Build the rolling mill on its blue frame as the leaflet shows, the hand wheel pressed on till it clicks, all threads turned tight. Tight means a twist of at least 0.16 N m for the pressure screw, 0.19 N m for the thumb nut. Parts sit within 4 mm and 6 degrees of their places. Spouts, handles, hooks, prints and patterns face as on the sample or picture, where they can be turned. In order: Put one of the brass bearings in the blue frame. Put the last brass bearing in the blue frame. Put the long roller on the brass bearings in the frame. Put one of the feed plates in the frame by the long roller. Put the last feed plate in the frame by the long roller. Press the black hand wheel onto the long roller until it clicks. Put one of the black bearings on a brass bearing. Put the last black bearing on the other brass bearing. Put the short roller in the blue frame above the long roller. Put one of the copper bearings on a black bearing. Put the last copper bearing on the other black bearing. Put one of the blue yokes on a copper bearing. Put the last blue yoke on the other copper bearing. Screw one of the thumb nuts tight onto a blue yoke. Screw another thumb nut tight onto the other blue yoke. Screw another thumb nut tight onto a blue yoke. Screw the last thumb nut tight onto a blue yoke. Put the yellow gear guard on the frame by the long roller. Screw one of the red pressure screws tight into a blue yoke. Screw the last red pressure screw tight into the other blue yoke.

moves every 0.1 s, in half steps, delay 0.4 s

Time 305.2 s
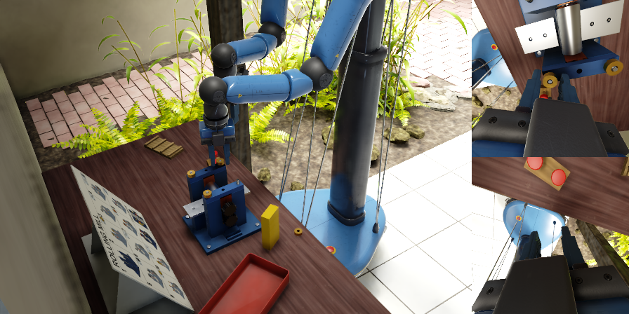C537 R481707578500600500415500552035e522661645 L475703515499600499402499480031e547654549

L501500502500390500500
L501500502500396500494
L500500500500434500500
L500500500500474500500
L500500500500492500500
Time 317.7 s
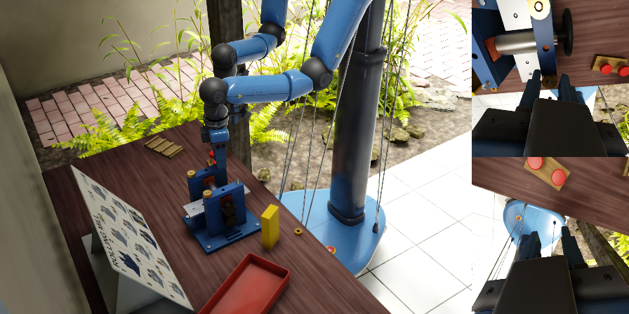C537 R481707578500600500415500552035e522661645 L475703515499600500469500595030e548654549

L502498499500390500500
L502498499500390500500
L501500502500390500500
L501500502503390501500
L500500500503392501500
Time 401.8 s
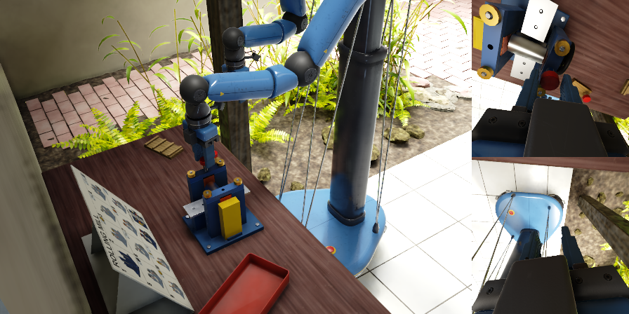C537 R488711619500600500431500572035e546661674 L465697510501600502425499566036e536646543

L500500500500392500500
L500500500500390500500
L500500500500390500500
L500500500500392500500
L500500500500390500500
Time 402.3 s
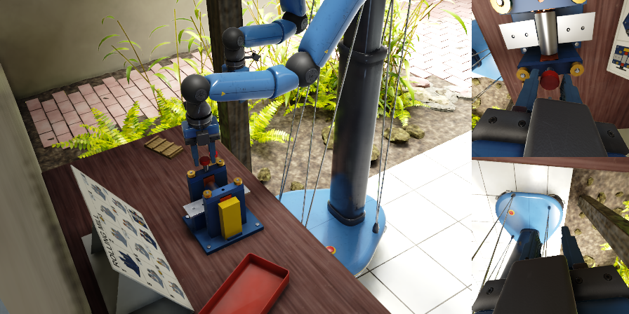C537 R488711619500600500431500572035e546661674 L465697510499600501405499469036e537647544

L500498500500390500500
L500498500500398500494
L500500500500434500500
L501500502500472500500
hold
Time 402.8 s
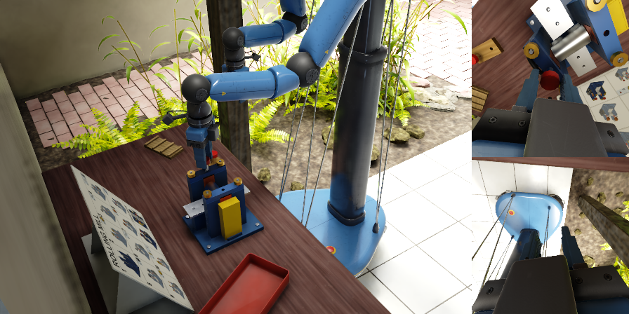C537 R488711619500600500431500572035e546661674 L465697509498600500479499402036e537647544

L500500500500500500494
L500500500500500500494
hold
hold
L500500500500500500494
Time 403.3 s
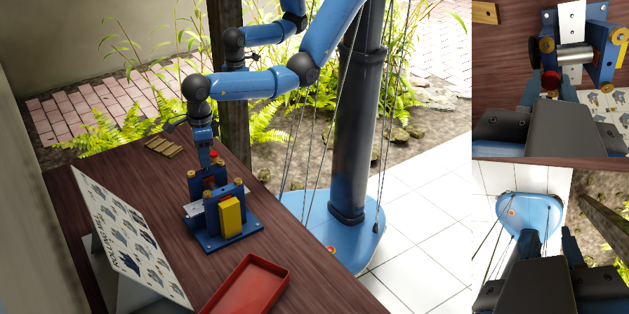C537 R488711619500600500431500572035e546661674 L465697509499600499520499402029e537647544

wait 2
L500500500500546500500
L500500500500594500500
L500500500500608500500
L500500500500610500500
L500500500500610500500
L500500500500610500500
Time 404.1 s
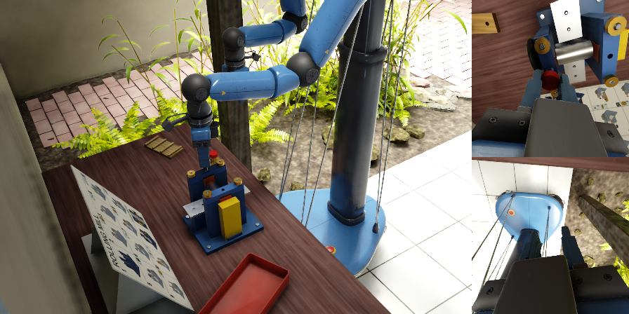C537 R488711619500600500431500572035e546661674 L465697510498600500496499400028e537647544

L500500500500610500500
L500500500500610500500
L500500500500610500500
L500500500500608500500
L500500500500610500500
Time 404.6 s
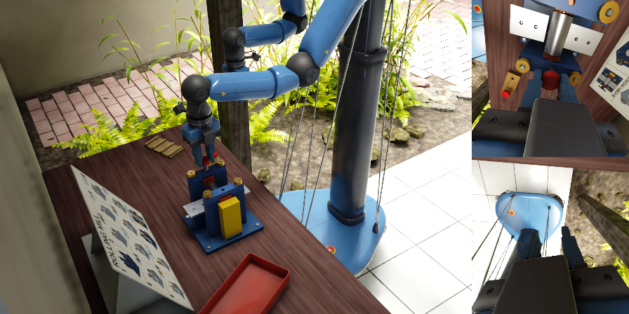C537 R488711619500600500431500572035e546661674 L465697510499600501412500453028e537647544

L500500500500610500500
L500500500500610500500
L500500500500610500500
L500500500500610500500
L500500500500610500500
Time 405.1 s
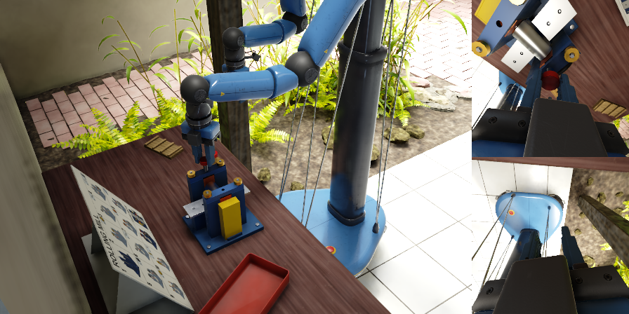C537 R488711619500600500431500572035e546661674 L465697510500600502415500552028e536646543

L498500501500610500500
L498500501500608500500
L498500501501610502500
L500500500501610502500
L500500500500610500500
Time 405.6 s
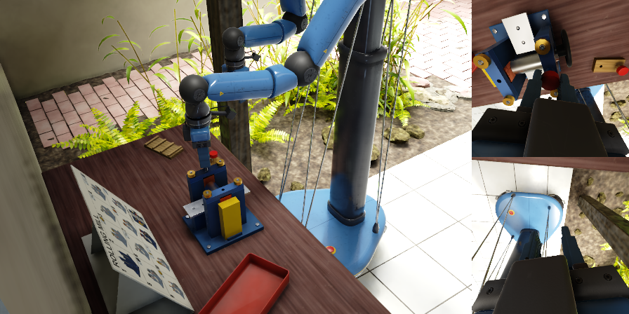C537 R488711619500600500431500572035e546661674 L465697510502600500502500600028e536646544

L498500501500610500500
L498500501500610500500
L498500501500610500500
L498500501501610502500
L498500501501604502510
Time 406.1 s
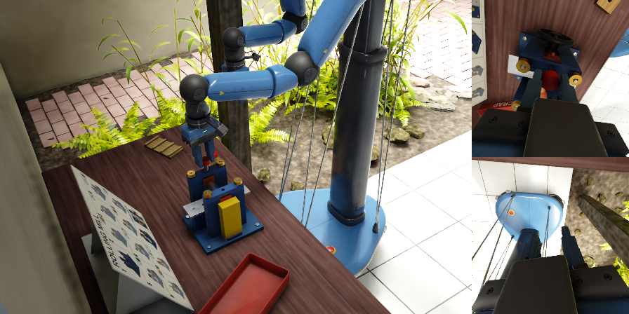C537 R488711619500600500431500572035e546661674 L465697509501600499587499549028e536646544

L500500500500572500508
L500500500500536500500
L500500500501508502500
L500500500500486500500
L501500502500446500500
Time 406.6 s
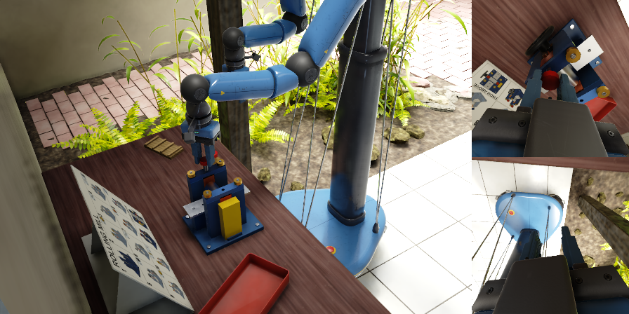C537 R488710619500600500431500572035e546661674 L465697509500600499589499454028e537647544

L501498502500410500500
L500500500500394500500
L500500500500390500500
L500500500500390500500
L500498500500390500500
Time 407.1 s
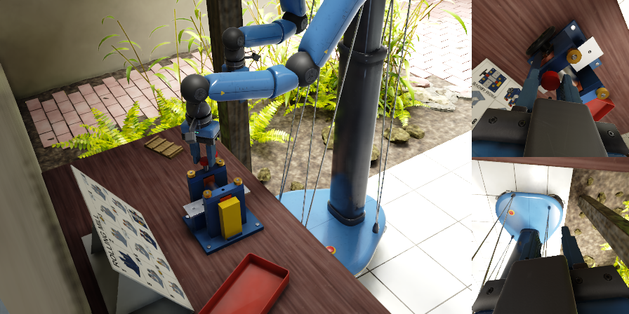C537 R488711619500600500431500572035e546661674 L465697510500600499596500471036e537647544

L500498500500390500500
L501500502500390500500
L501500502502390499500
L500500500502390499500
L500498500500390500500
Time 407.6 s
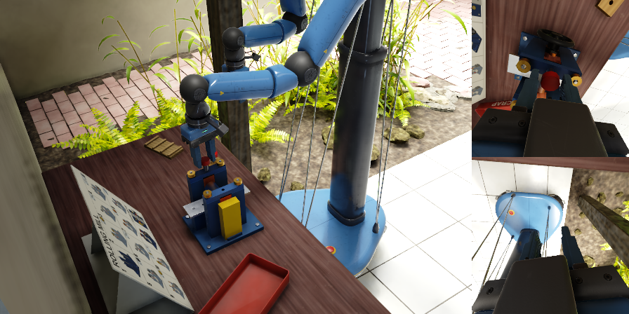C537 R488711619500600500431500572035e546661674 L465697510501600499573500568036e536646544

L500498500500390500500
L500500500500390500500
L500500500500390500500
L501500502500392500500
L500498500500392500500
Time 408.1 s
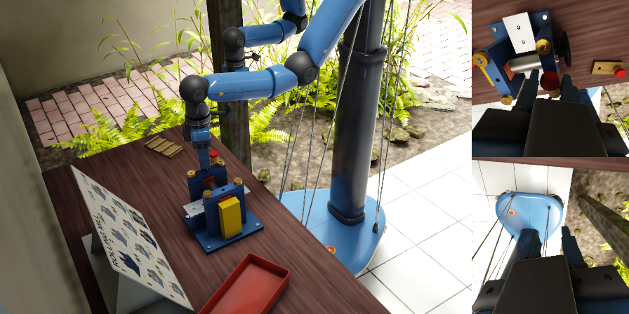C537 R488711619500600500431500572035e546661674 L465697510501600501478499598036e536646544

L500498500500390500500
L500500500500390500500
L500500500500390500500
L500500500500390500500
L500500500500390500500
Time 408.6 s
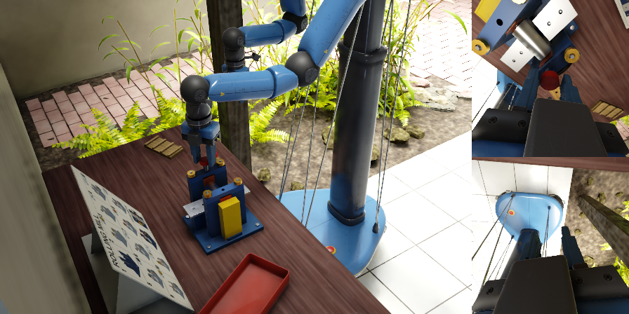C537 R488711619500600500431500572035e546661674 L465697510500600501405500531036e537646543

L500500500500390500500
L500500500500390500500
L500500500500390500500
L500498500500392500500
L500498500500398500494
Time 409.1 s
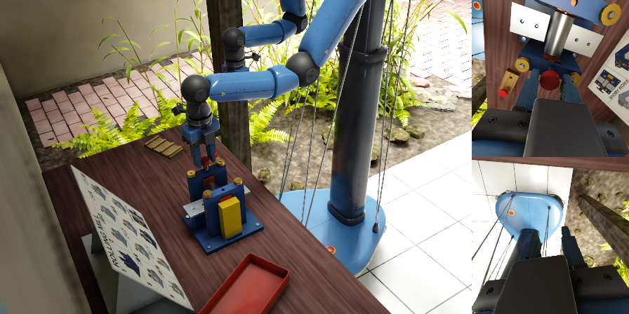C537 R488711619500600500431500572035e546661674 L465697510499600501426500433036e537647544

L501500502500434500500
L501500502500472500500
hold
L500498500500500500494
hold
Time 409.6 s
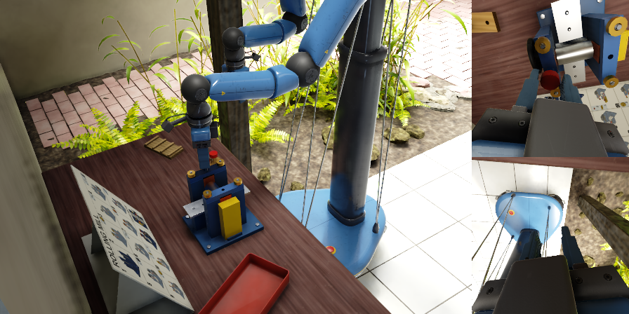C537 R488711619500600500431500572035e546661674 L465697509499600499514500401036e537647544

L500498500500500500494
hold
L500498500500500500494
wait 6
L500496500500546500500
L501498502500592500500
L501498502501608502500
L500498500501610502500
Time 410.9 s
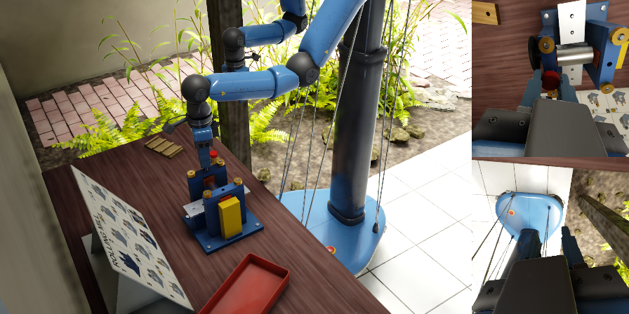C537 R488711619500600500431500572035e546661674 L465697509499600499520500402028e537647544

L500498500500610500500
L500496500500610500500
L500496500500610500500
L500498500500610500500
L500498500500610500500
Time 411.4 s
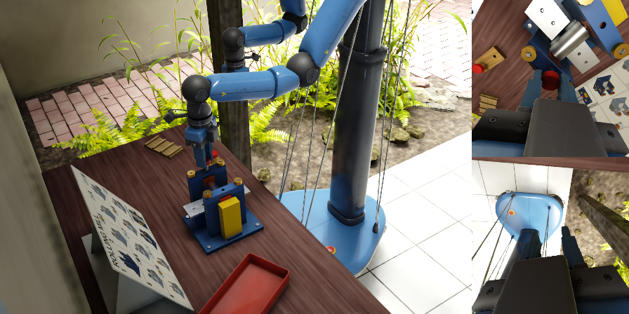C537 R488711619500600500431500572035e546661674 L465697510498600501447500415028e537647544

L500498500500610500500
L500498500500610500500
L500498500500610500500
L500498500500610500500
L500498500501610502500
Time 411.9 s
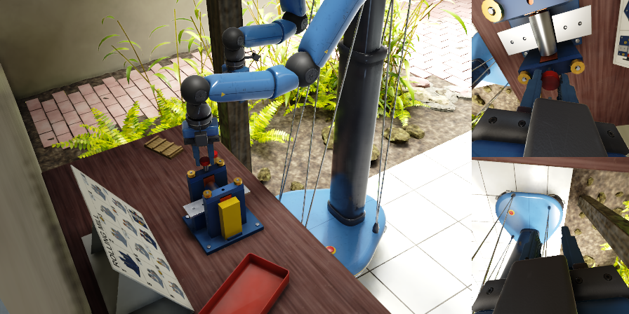C537 R488710619500600500431500572035e546661674 L465698510500600502400500503028e537646544

L500498500501610502500
L498498501500610500500
L498498501500610500500
L498498501501610502500
L498498501501610502500
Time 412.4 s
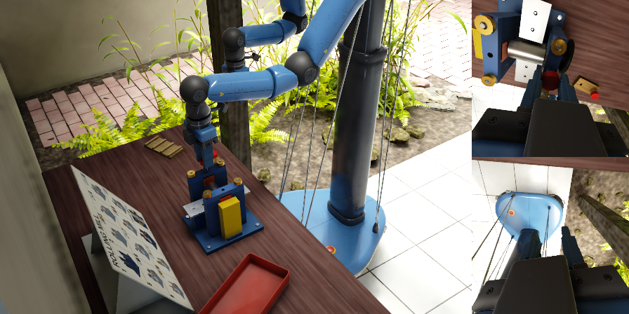C537 R488711619500600500431500572035e546661674 L465698510501600501452499588028e536646543

L498498501501610502500
L498498501501610502500
L498498501500610500500
L498498501500610500500
L498498501501608502500
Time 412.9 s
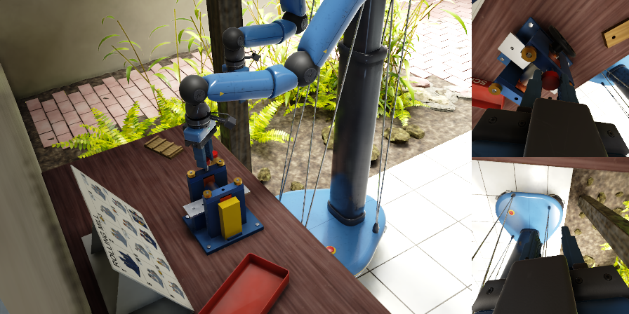C537 R488711619500600500431500572035e546661674 L465698509502600500552499586028e536646544

L498498501501610502500
L498498501500604500510
L498498501500572500508
L499498503501536502500
L501498502501508502500
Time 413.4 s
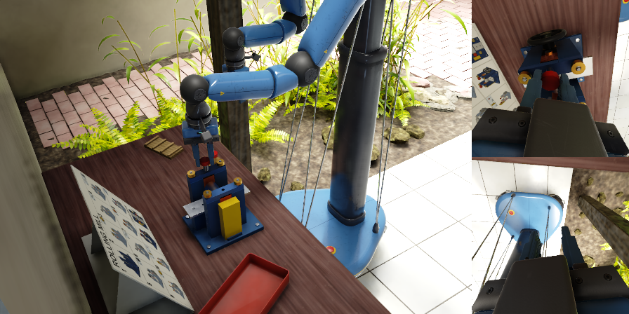C537 R488710619500600500431500572035e546661674 L465698509500600499600500499028e537647544

L503500501500486500500
L502500499500446500500
L500500500500410500500
L500500500500394500500
L501500502500390500500
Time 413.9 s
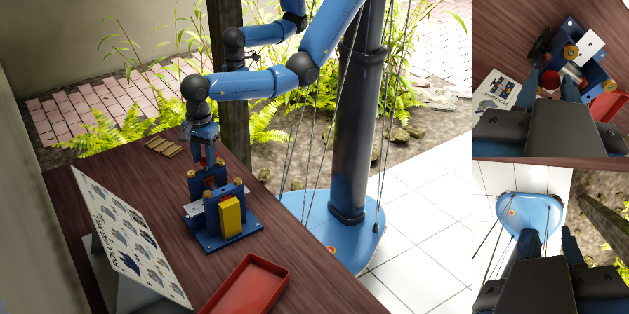C537 R488711619500600500431500573035e546661674 L465697510499600499585500447036e537647544

L503500501502390499500
L503500501502390499500
L500498500500390500500
L500498500500390500500
L500500500500392500500
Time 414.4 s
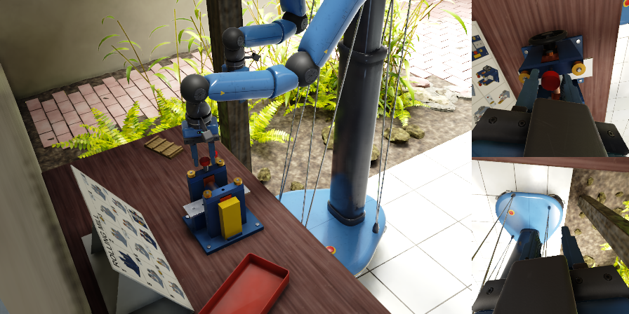C537 R488711619500600500431500572035e546661674 L465697510500600499597500522036e537647544

L500500500502390499500
L498498501502390499500
L500498500500390500500
L500500500500390500500
L500500500500390500500
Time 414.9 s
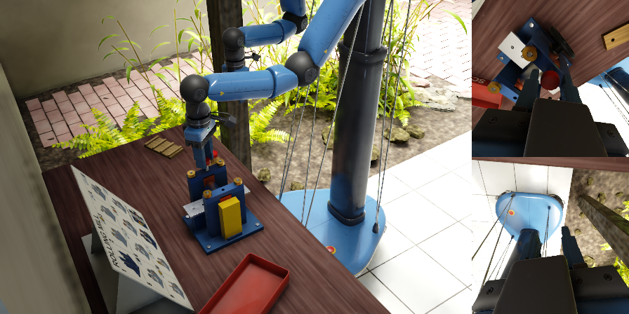C537 R488711619500600500431500572035e546661674 L465697510501600500530500595036e536646544

L500498500500390500500
L501498502500392500500
L501500502500392500500
L500500500502390499500
L500500500502390499500
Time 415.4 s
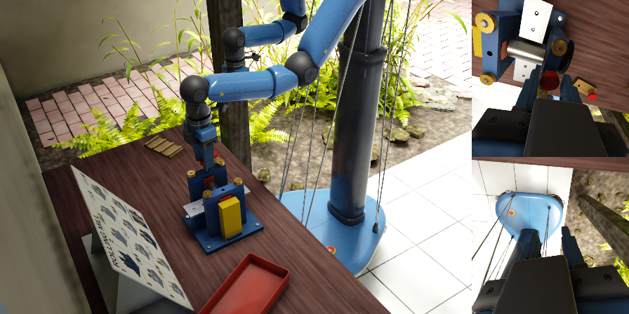C537 R488711619500600500431500572035e546661674 L465697510500600501432499574036e536646543

L500500500500390500500
L500500500500390500500
L500500500500390500500
L500500500500390500500
L500500500500392500500
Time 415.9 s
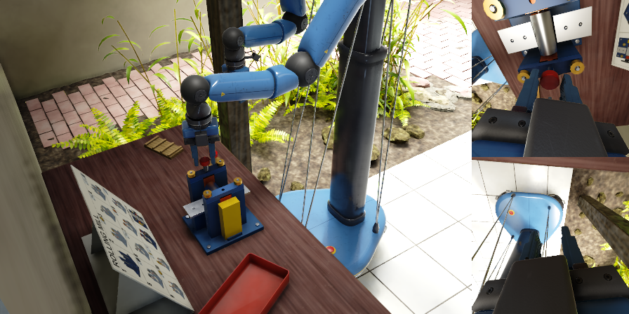C537 R488711619500600500431500572035e546661674 L465697510499600502402500479036e537646543

L500498500500390500500
L500498500500398500494
L500500500500434500500
L500500500500472500500
L500498500500494500494
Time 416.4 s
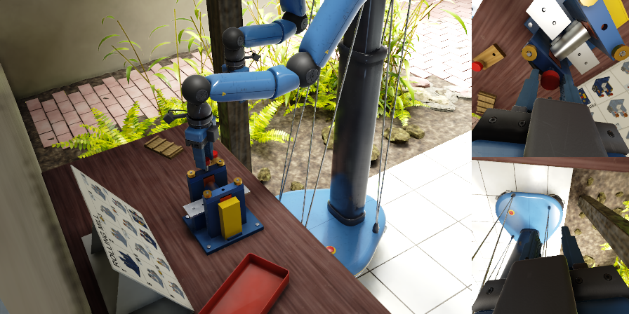C537 R488711619500600500431500572035e546661674 L465698510498600500469500405036e537647544

L500498500500500500500
hold
hold
L501498502500500500494
hold
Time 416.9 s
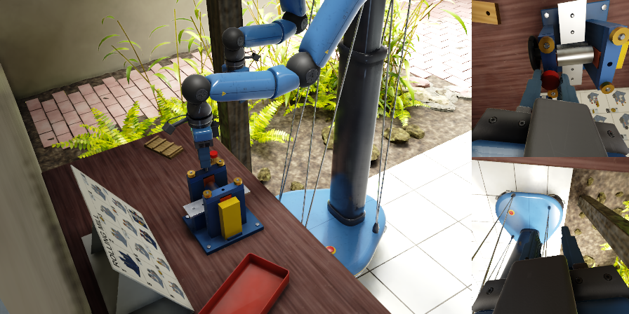C537 R488711619500600500431500572035e546661674 L465698509498600500520500402029e537647544

hold
L501498502500546500500
L501498502500592500500
L501498502500608500500
L500498500500610500500
L500498500500610500500
L500498500500610500500
L500498500500610500500
L500498500498610501500
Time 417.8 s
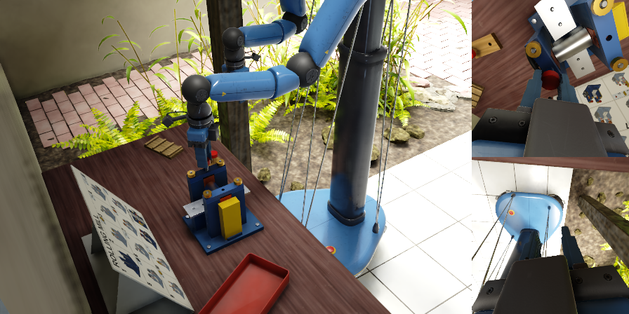C537 R488711619500600500431500572035e546661674 L465698510498600500466500406028e537647544

L500498500498610501500
L500498500500610500500
L500498500501610502500
L500498500501610502500
L500498500500610500500
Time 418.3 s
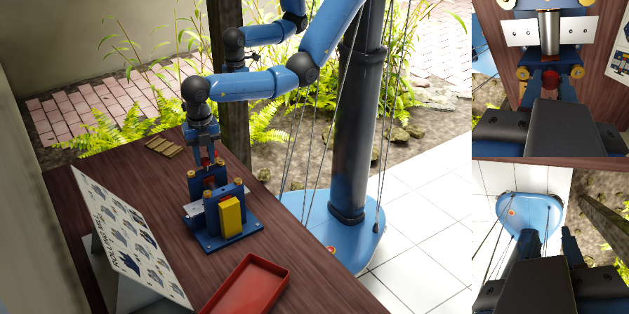C537 R488711619500600500431500572035e546661674 L465698510499600501402500482028e537647544

L500498500501610502500
L498498501501610502500
L498498501500610500500
L498498501501610502500
L498498501501610502500
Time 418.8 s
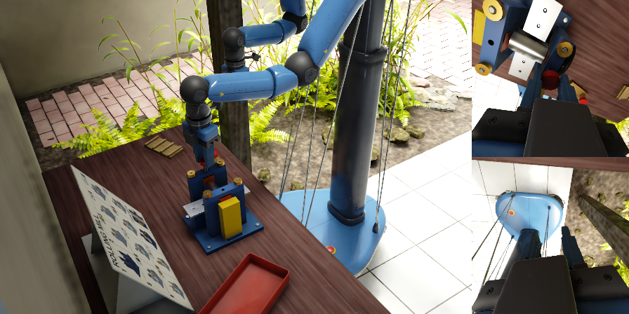C537 R488711619500600500431500572035e546661674 L465698510501600501435500576028e536646543

L498498501501610502500
L498498501501610502500
L498498501500610500500
L498498501500610500500
L498498501501610502500
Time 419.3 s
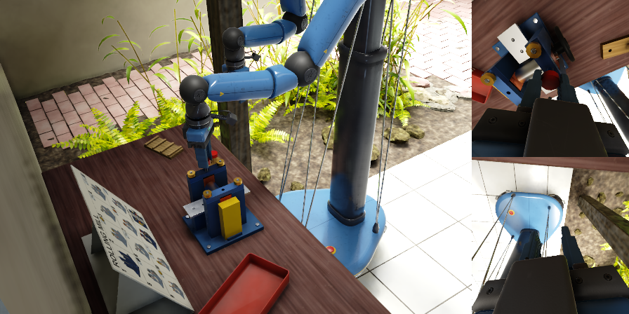C537 R488711619500600500431500572035e546661674 L465698509502600500533499595028e536646544

L498498501501610502500
L499498503500610500500
L499498503500604500510
L499498503500572500508
L501498502500536500500
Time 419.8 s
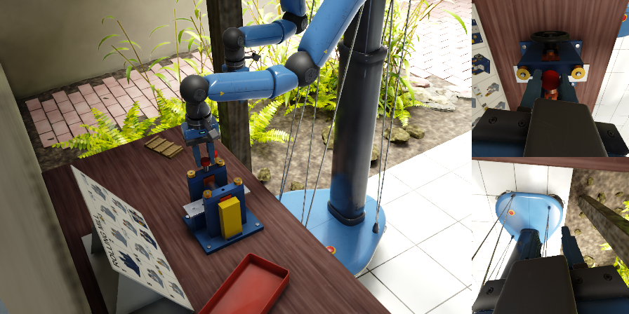C537 R488711619500600500431500572035e546661674 L465698509501600499598500519028e537647544

L501498502500510500500
L500500500500486500500
L500502500500448500500
L502502499500416500500
L502500499500402500500
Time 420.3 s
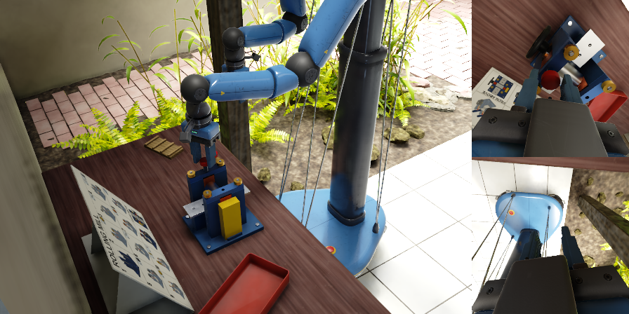C537 R488710619500600500431500573035e546661674 L465697509500600499584499446038e537647544

L503498501500398500500
L501498502500398500500
L501500502500398500500
L500500500500398500500
L500500500500398500500
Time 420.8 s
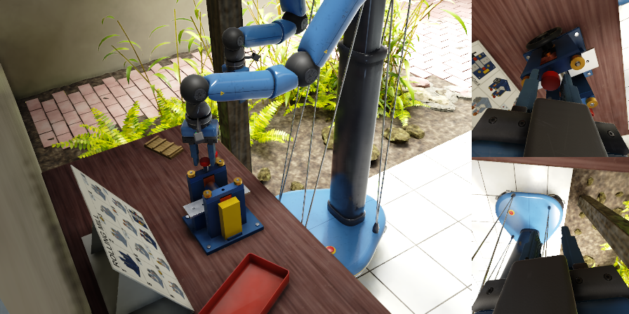C537 R488711619500600500431500572035e546661674 L465698509500600498600500498036e537647544

L500500500500400500500
L500498500500400500500
L500498500501398502500
L500498500501398502500
L500500500500398500500
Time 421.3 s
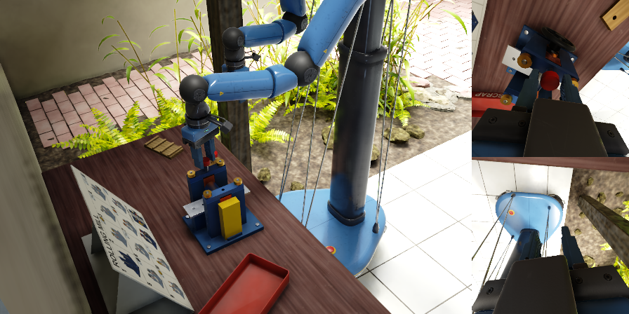C537 R488711619500600500431500572035e546661674 L465698510501600499559500581036e536646544

L500500500500398500500
L499500503500398500500
L501500502502398499500
L500498500502398499500
L499498498500400500500
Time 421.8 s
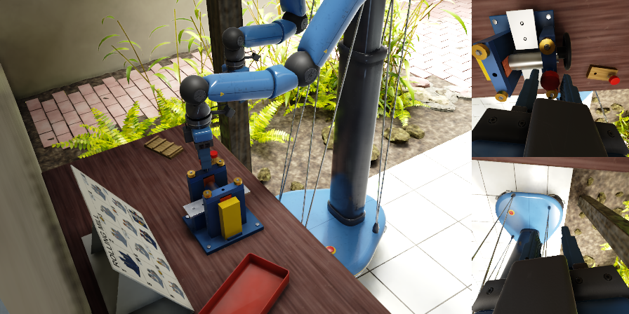C537 R488711619500600500431500572035e546661674 L465698510501600501467499594036e536646544

L500500500500400500500
L500500500500398500500
L500500500500398500500
L500500500500398500500
L501500502500398500500
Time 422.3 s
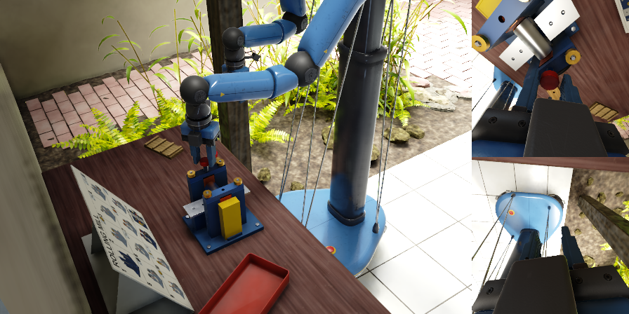C537 R488711619500600500431500572035e546661674 L465698510500600502404499527036e536646543

L501500502500406500494
L500500500500438500500
L500498500500474500500
L500498500500494500494
hold
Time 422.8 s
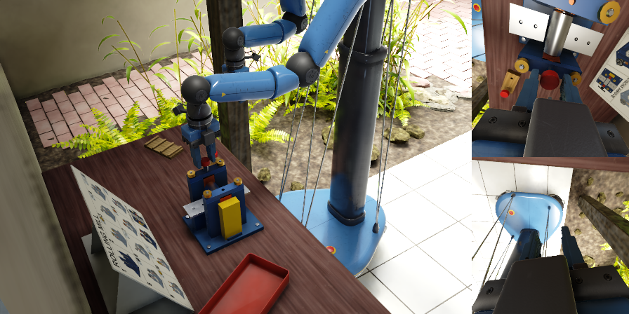C537 R488711619500600500431500572035e546661674 L465698510498600501423500436036e537647544

L500500500500500500494
hold
L500500500500500500494
hold
hold
hold
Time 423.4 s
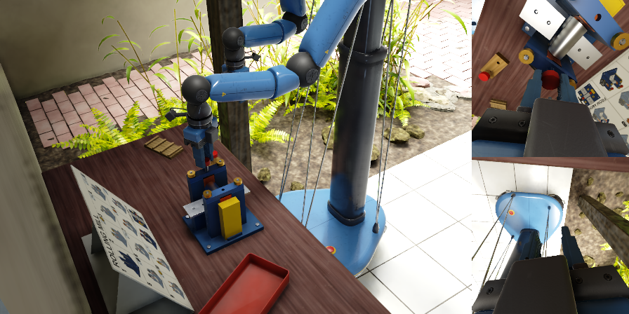C537 R488711619500600500431500572035e546661674 L465698510498600501445500416028e537647544

hold
hold
L500502500
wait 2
L500502500500546500500
L500502500500592500500
L500502500500606500500
L500502500500606500500
L500502500500608500500
L500502500500608500500
L499502498500606500500
L499502498500606500500
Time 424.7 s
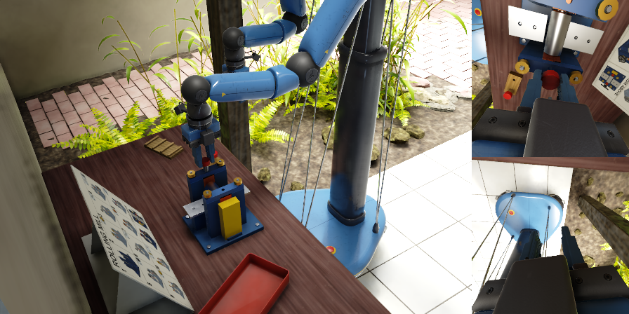C537 R489710619500600500431500572035e546661674 L465698510499600501410500456028e537647544

L499502498498608501500
L499502498498608501500
L497502499500608500500
L497502499500608500500
L497502499501606502500
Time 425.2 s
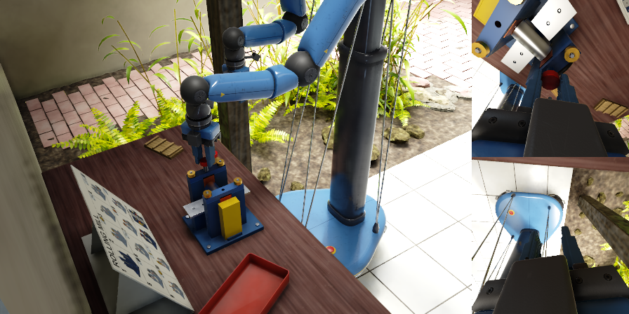C537 R489710619500600500431500572035e546661674 L465698510501600502415500553028e536646543

L497502499501606502500
L498502501500606500500
L498502501500608500500
L498502501501608502500
L498502501501608502500
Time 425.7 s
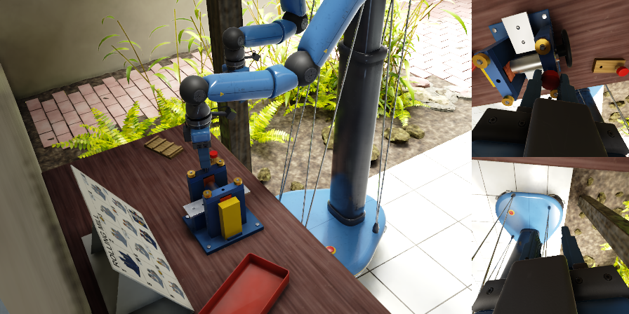C537 R489710619500600500431500572035e546661674 L465698510502600501501499600028e536646544

L498502501500608500500
L498502501500600500500
L498502501500564500504
hold
L499502498500508500500
